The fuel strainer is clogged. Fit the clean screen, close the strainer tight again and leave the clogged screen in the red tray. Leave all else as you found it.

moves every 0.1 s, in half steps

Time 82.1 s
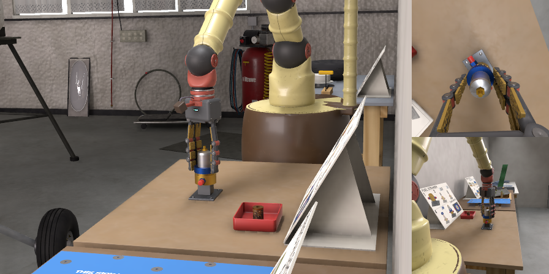C512 R495612699501600500429501571057e534477773

hold
hold
hold
R500498503500546500500
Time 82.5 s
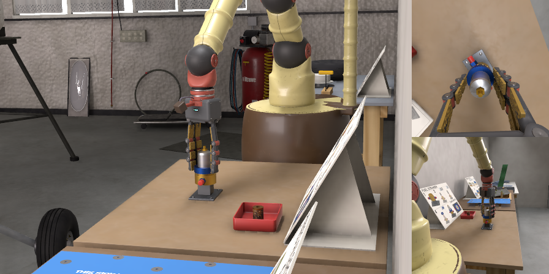C512 R495612699501600500429501571057e534477773

R500498503500592500500
R500498503500616500500
R500498503500616500500
R500498503500618500500
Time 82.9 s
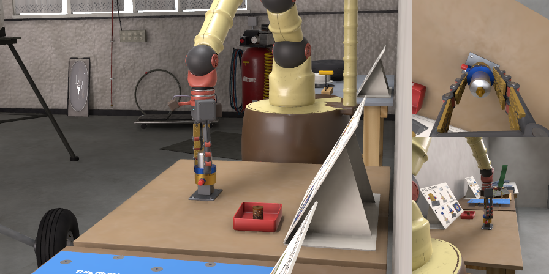C512 R495612699500600500491500600057e534477773

R500498503501618498500
R500498503501618498500
R500498503500618500500
R502498501501618498500
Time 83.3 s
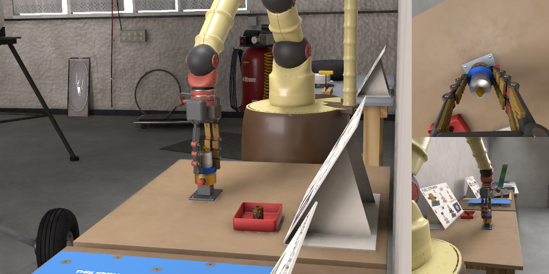C512 R495612699500600500567500575057e534477773

R500498500500618497500
R500498500498616499500
R499498502498616499500
R499498502498618499500
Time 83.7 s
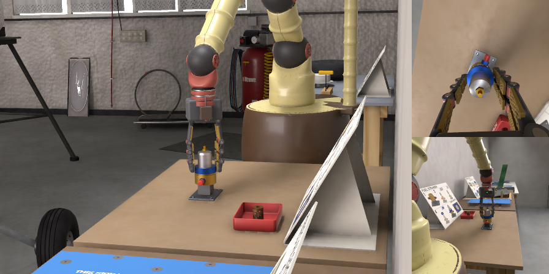C512 R495612699500600501600500503057e534477772

R499498502498618499500
R499498502498618499500
R499498502498618499500
R499498502498618499500
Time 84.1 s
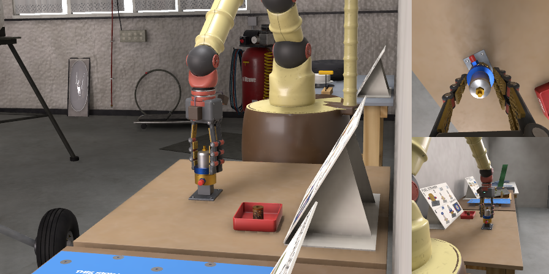C512 R495612699500600501571501429057e534477772

R499498502498618499500
R499498502498618499500
R499498502498618499500
R499498502497618500500
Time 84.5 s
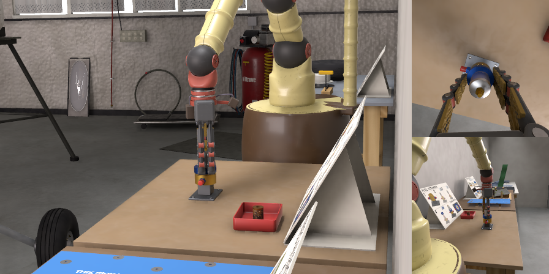C512 R495612699501600501497501400057e534478772

R499498502497618500500
R498498503497616500500
R498498503497616500500
R498498503499618502500
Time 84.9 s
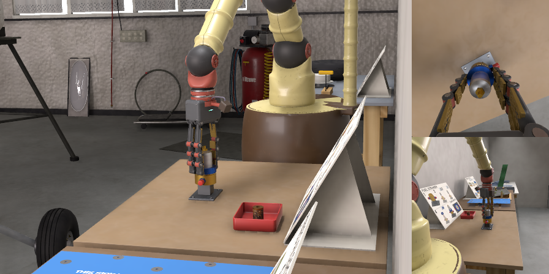C512 R495612699501600501433501426057e534478772

R498498503499618502500
R499498504499618502500
R499498504499610502511
R500498503499572502500
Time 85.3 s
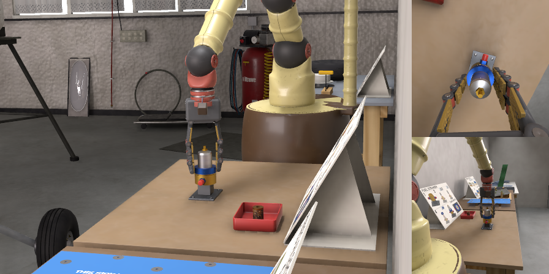C512 R495612699501600501400501507057e534477772

R500498503499530502500
Re493500483
hold
hold
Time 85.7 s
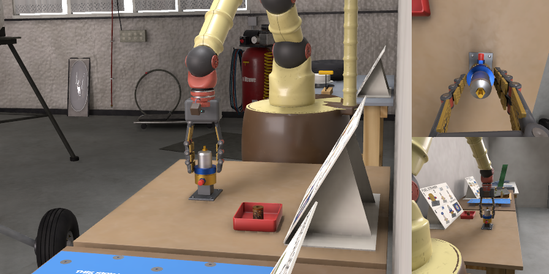C512 R495612699501600501402501520062e534477772

hold
R499496504
R499496504500494500500
R499496502500460500500
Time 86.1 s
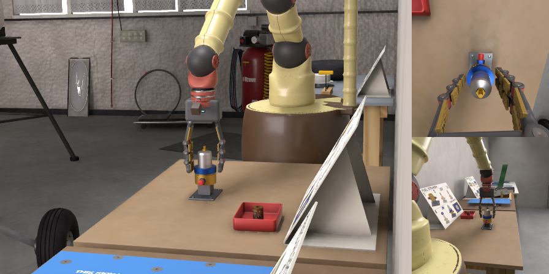C512 R495612699500600500402500520068e534477772

R499496502500420500500
R500496503500398500500
R499496504500394500500
R500496503500392500500
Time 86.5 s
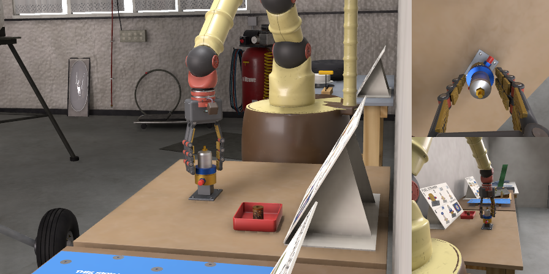C512 R495612699500600501409500459068e534477772

R500496503500392500500
R500496503500392500500
R499496504500394500500
R498496503500394500500
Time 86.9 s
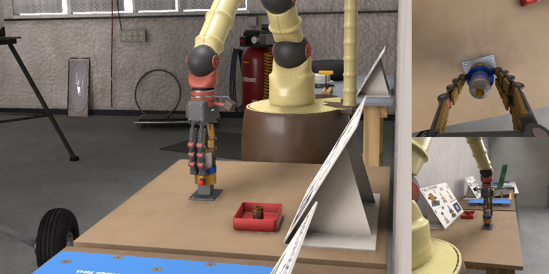C512 R495612699500600501453501412068e534477772

R499496502500394500500
R500496503500392500500
R500496503500400500500
R499496504500434500500
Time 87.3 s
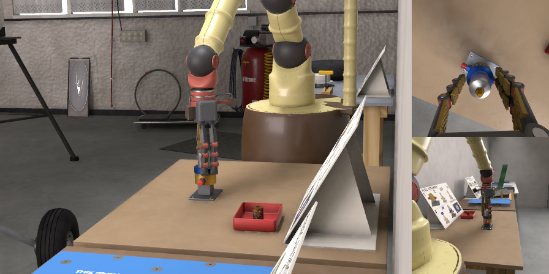C512 R495612699500600501533500406068e534477772

hold
R500498503500496500500
R500498503500500500478
hold
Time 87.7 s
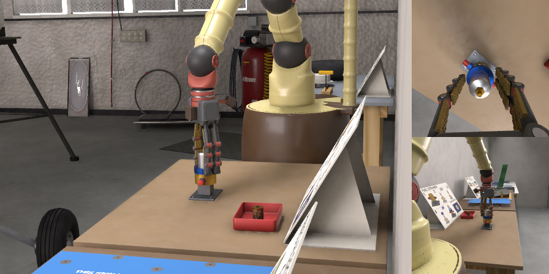C512 R495612699500600501544501410068e534477772

hold
hold
hold
hold
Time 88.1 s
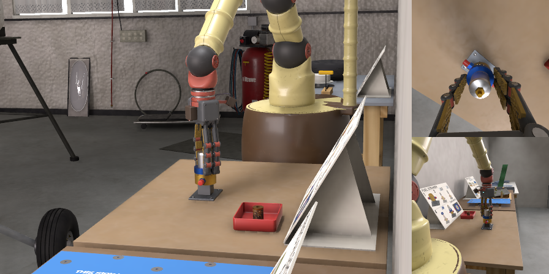C512 R495612699500600501544501410058e534477772

hold
hold
hold
hold
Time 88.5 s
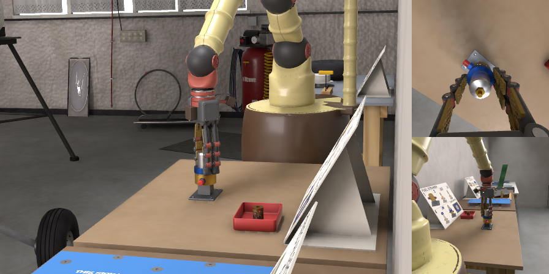C512 R495612699500600501544501410057e534477772

hold
hold
R499496502498540499500
R499496502498580499500
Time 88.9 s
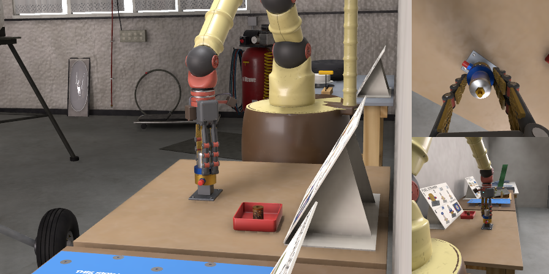C512 R495612699500600501529501404057e534477772

R499496502498602499500
R499496502498604499500
R499496502498604499500
R499496502499604502500
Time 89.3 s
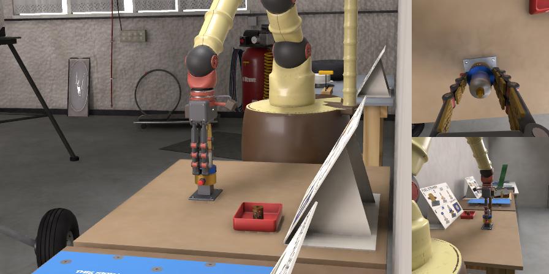C512 R495612699501600501459501409057e534477772

R499496502499602502500
R499496502500600500500
R499496502498594499500
R499496502497584500500
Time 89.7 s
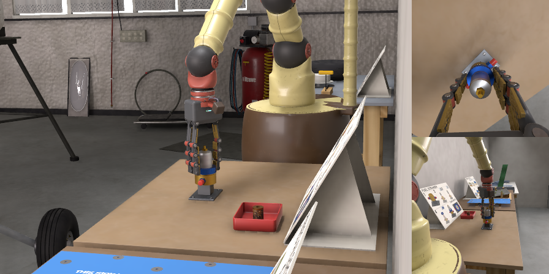C512 R495612699501600500411501454057e534477772

R499496502499580502500
R499496502500578500500
R499496502500578500500
R499496502500576500500
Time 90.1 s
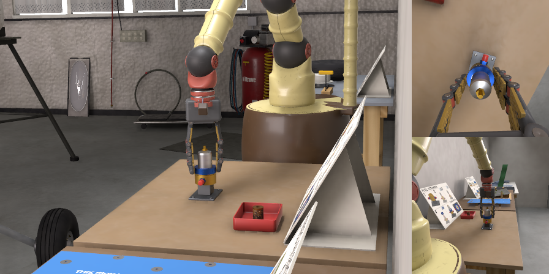C512 R495612699501600500400501504058e534477772

R499496504500552500500
hold
hold
R499496502500504500500
hold
